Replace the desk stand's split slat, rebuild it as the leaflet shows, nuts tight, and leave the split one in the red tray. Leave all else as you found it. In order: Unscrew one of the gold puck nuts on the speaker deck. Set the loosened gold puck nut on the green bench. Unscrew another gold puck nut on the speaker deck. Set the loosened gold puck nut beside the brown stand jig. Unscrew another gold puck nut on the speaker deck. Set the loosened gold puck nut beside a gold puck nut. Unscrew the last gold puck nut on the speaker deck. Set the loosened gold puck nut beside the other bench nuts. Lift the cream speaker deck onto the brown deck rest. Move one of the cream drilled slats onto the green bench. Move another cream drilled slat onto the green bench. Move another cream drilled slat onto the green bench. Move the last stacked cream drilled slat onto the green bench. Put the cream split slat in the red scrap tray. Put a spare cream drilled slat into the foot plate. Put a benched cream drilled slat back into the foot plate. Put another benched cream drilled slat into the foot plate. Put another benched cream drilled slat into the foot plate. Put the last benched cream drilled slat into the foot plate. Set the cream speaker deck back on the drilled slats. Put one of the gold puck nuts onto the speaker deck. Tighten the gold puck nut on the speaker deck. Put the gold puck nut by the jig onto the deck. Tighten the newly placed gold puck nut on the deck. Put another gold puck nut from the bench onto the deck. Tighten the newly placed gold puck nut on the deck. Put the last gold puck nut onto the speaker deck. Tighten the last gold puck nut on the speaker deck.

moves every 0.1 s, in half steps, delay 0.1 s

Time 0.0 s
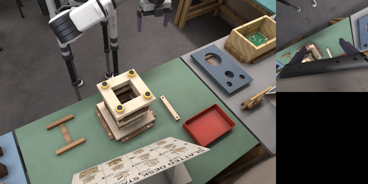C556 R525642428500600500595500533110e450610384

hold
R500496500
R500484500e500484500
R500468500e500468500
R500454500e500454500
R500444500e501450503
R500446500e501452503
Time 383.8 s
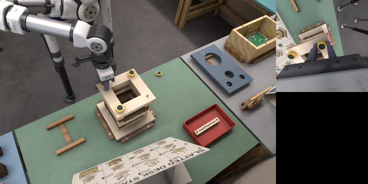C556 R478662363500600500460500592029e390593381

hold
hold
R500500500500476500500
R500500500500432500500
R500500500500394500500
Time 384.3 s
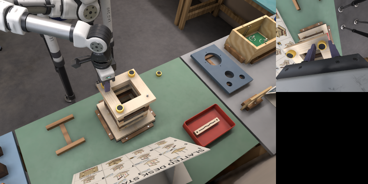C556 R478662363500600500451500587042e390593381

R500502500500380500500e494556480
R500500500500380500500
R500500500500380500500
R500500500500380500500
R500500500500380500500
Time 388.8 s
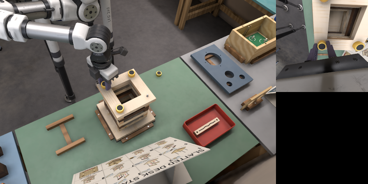C556 R478662363500600500566500425029e389601378

R500502500502622501500e502486504
R500502500502622501500e503492502
R500500500502620501500e501502498
R500500500500620500500e503500499
R500500500500620500500e498512496
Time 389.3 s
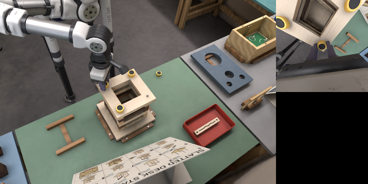C556 R478662363500600500459500409029e389596380

R500502500500622500500
R500500500502622501500e502502497
R500502500502620501500e501498498
R500500500500620500500e499514495
R500500500500620500500e499500502
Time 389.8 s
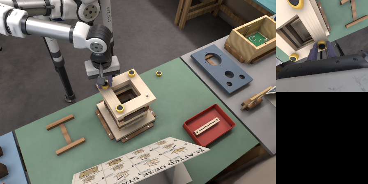C556 R478662363500600500402500479029e389596380

R500500500500622500500e499500502
R500502500500622500500e502498501
R500502500500622500500e503490502
R500500500500620500500e500500500
R500500500500596500500e501502498
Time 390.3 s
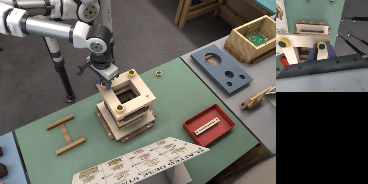C556 R478662363500600500433500574029e390596380

R500500500500552500500
hold
hold
hold
R500500500500500500513
hold
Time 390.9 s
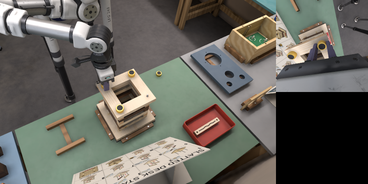C556 R478662363500600500460500592029e389596380

hold
hold
R500500500500474500500
R500500500500430500500
R500500500500394500500
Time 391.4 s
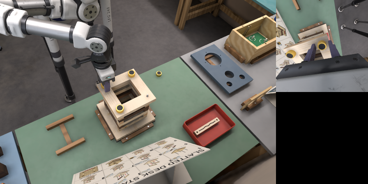C556 R478662363500600500443500582042e389598379

R498500499500382500500
R500500500500380500500e498550485
R500500500500380500500
R501502498500380500500
R501500498498380499500
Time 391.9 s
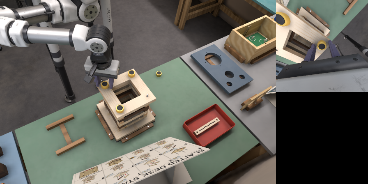C556 R478662363500600500400500504042e389607376

R500500500500378500500
R499500502500378500500
R500500500500380500500e502526492
R500500500498380499500e500504500
R500500500500380500500
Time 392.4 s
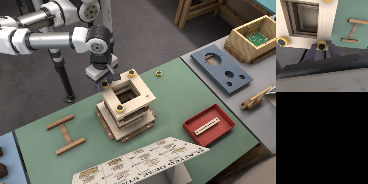C556 R478662363500600500446500416042e389616374

R500500500500380500500e504504498
R501500498500380500500e500496500
R500500500500380500500
R499500502500378500500e500502500
R500500500500378500500e499494502
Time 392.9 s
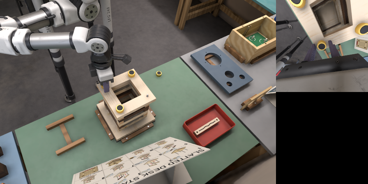C556 R478662363500600500554500416042e389617374

R500500500500380500500
R500500500500380500500e499494502
R500500500500380500500e499496502
R498500499500380500500
R502500501500378500500e501502498
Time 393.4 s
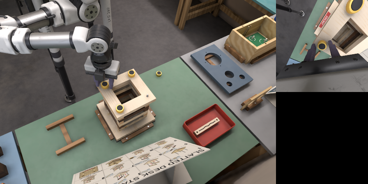C556 R478662363500600500600500493042e389616374

R500502500500378500500e499494502
R500500500500380500500
R500500500500380500500
R501500498500404500500
R500500500500448500500
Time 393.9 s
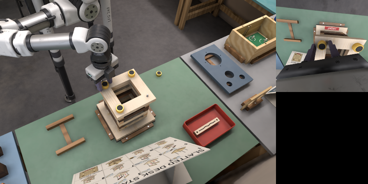C556 R478662363500600500557500582042e390619373

hold
hold
R500500500500500500460
R500500500500500500460
R500500500500500500460
hold
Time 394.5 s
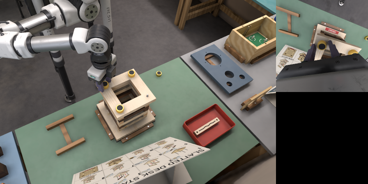C556 R478662363500600500545500589040e390621373

R500500500500500500460
hold
R500500500500526500500
R500500500500570500500
R500502500500606500500
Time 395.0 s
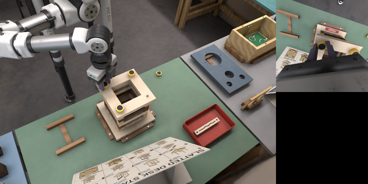C556 R478662363500600500555500584029e390621373

R500502500500618500500
R500502500500620500500
R500502500502620501500
R500502500502620501500e497454512
R500502500500620500500
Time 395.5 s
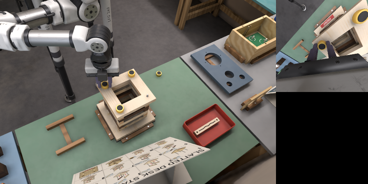C556 R478662363500600500600500498029e389612375

R500502500500622500500
R500502500500622500500
R500502500500620500500
R500502500502620501500
R500502500502620501500e505466510
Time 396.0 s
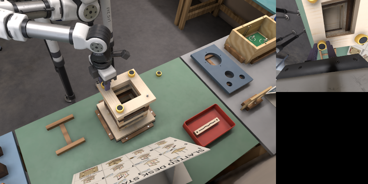C556 R478662363500600500540500408029e389598379

R500502500500622500500e502488504
R500502500500622500500
R500502500502620501500e501502498
R500502500502620501500e501500498
R500502500502620501500e500516493
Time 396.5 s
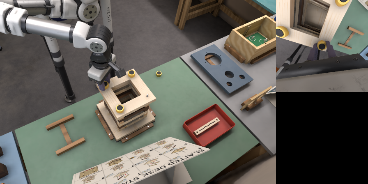C556 R478662363500600500441500419029e390596380

R500502500500622500500e499496502
R500502500500620500500e499508497
R500502500500620500500e500498500
R500502500500620500500e498512496
R500502500500622500500e500500500
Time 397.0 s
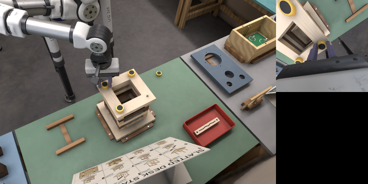C556 R478662363500600500400500499029e389596380

R500502500500622500500e500500500
R500502500500620500500e500498500
R500502500502620501500
R500502500500596500500e505478508
R500502500500552500500
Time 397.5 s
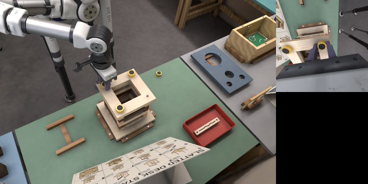C556 R478662363500600500448500586029e390595380

R500502500500516500500
hold
hold
R500502500500498500513
hold
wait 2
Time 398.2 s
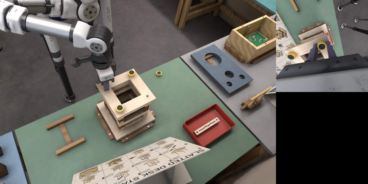C556 R478662363500600500461500592029e390593381

hold
hold
R500498500500492500500
R500498500500454500500
R500500500500412500500
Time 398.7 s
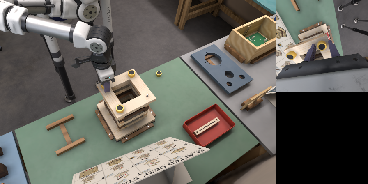C556 R478662363500600500457500590042e390593381

R501500498500386500500
R500500500500380500500
R500500500500378500500e496552484
R500500500500378500500
R500500500500380500500
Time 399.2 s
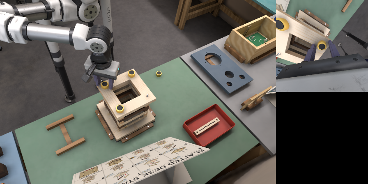C556 R478662363500600500401500514042e389603378

R500500500500380500500
R500500500500380500500
R500500500500380500500
R500502500500380500500
R500502500500378500500e501522494
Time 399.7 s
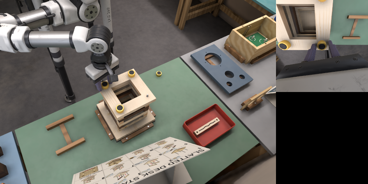C556 R478662363500600500437500422042e389614375

R500500500500378500500e501504498
R500498500500380500500
R500500500500380500500e497500501
R500500500501380498500e498494503
R500500500500380500500
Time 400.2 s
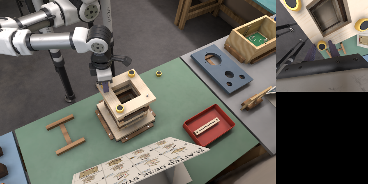C556 R478663363500600500545500411042e389616374

R500500500500380500500e500500500
R500502500500378500500e499494502
R500500500500380500500
R500498500500380500500e498504499
R500500500500380500500e499494502
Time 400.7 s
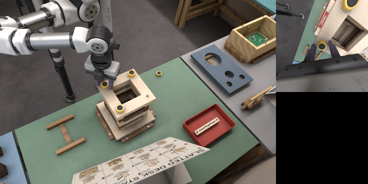C556 R478662363500600500600500493042e389617374

R500502500500378500500
R500500500500378500500e500500500
R500500500500380500500e499494502
R500500500500388500500
R500500500500426500500
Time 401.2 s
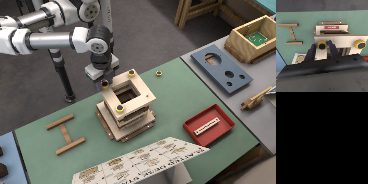C556 R478663363500600500565500576042e389616374

R501500498500468500500
hold
R500500500500500500460
R500500500500500500460
R500500500500500500460
hold
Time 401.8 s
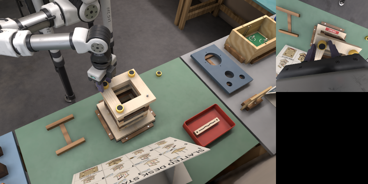C556 R478663363500600500545500589042e389618373

R500500500500502500471
hold
R500500500500508500500
R500500500500544500500
R500500500500586500500
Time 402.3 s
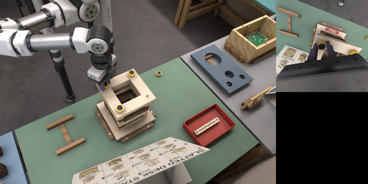C556 R478663363500600500549500587029e389617374

R500500500500610500500
R500500500500616500500
R500500500500616500500
R500500500500616500500
R500500500500616500500
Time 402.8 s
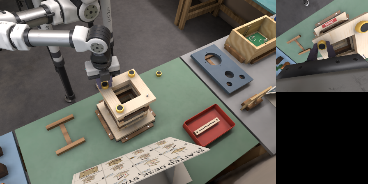C556 R478663363500600500599500511029e389608376

R500500500500616500500e502450515
R500500500502616501500
R500500500502618501500
R502500501500618500500
R502500501500616500500e501484505
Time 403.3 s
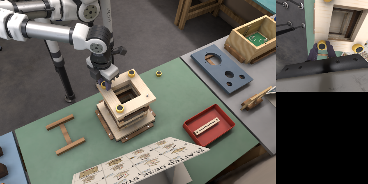C556 R478663363500600500571500429029e389599379

R502500501500616500500e502494501
R500500500500616500500e499506497
R500500500500616500500e500500500
R502500501500616500500e502496501
R502500501502618501500e502502497
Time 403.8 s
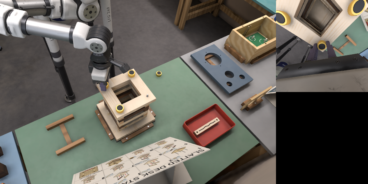C556 R478663363500600500478500402029e389596380

R502500501502618501500
R500500500500616500500e499506497
R500500500500608500500e500502500
R500500500500572500500
R500500500500532500500
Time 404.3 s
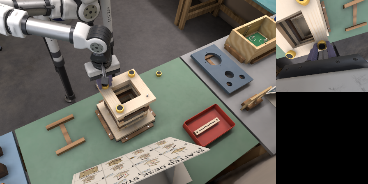C556 R478663363500600500407500464029e390596380

R500500500
hold
hold
R500500500500532500500e498504499
R500500500500566500500e499514495
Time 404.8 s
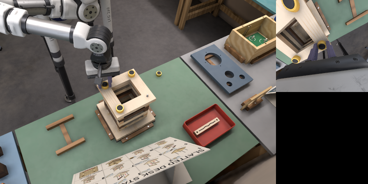C556 R478663363500600500402500479027e390595380

R500500500500586500500
R500500500500582500500e500500500
R500500500500556500500
hold
hold
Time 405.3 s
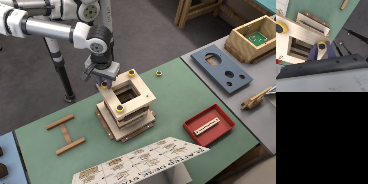C556 R478663363500600500406500534028e390596380

hold
R500500500500504500515
hold
hold
hold
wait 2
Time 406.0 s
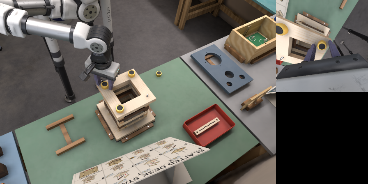C556 R478663363500600500407500536042e390596380

R500490500
R500474500
R508456507500492500500
R522446518500476500500
R544454539500452500500
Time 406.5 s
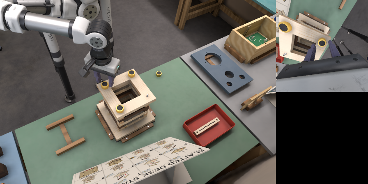C556 R479657364500600500406500533042e390594381

R570476559500428500500e559504442
R585498575500412500500e582512423
R592510579500410500500e602512417
R591516581500416500500
R591522581502422501500
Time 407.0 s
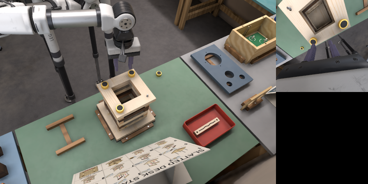C556 R498653380500600500405500469042e406594367

R591524581503428499500
R592526579501430498500
R590530578501428498500
R589536577501424498500e649524474
R586548574501420498500e647540482
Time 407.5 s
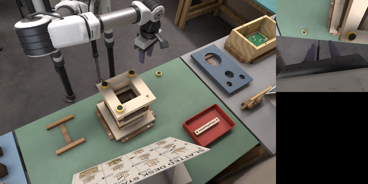C556 R523661402499600500448500414042e448596352

R579562569501416498500
R570578561501412498500
R559592553501412498500
R547602538501416498500
R529606525501424498500
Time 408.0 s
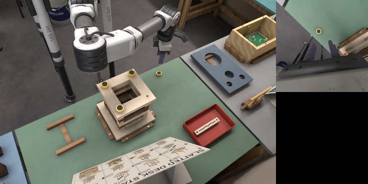C556 R538678416499600500513500401042e474606352

R518594513501438498500
R508572507499456497500
R502544501499474497500
R500520500501488498500
R501506498
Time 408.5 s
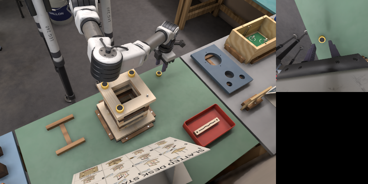C556 R541697419500600500552500415042e484618353

hold
hold
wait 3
R498516499
R497532501
R499546502
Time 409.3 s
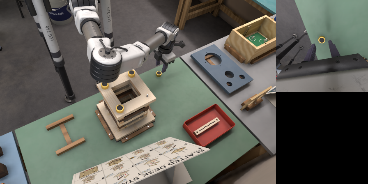C556 R541699419500600500553500415042e483620353

R499550502
R500546500
R500538500
R500522500
R500510500
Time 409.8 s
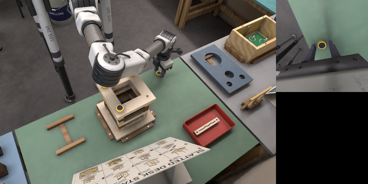C556 R541710419500600500553500415042e485625353

hold
R500500500500500500460
R500498500500500500460
R500500500500500500460
R500500500
hold
